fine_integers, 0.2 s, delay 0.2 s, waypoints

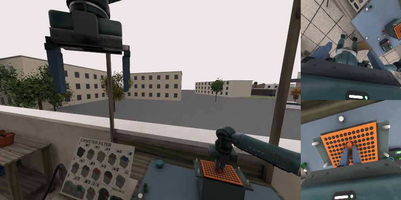R 465 -508 181, 14 -10 -99, -57 -82 0, 11. L 352 20 607, 0 0 -100, 0 -100 0, 110. Base. Camera 118 -27 607, 95 -29 -14, -29 -96 0
46506,-50827,18144,29414,-9177,2499,1108,35171,2038,60675,31407,0,26,11000,0,0,0

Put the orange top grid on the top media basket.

46502,-50901,16424,29359,-9227,2578,822,35178,2040,60673,31407,0,25,11000,10,16,1
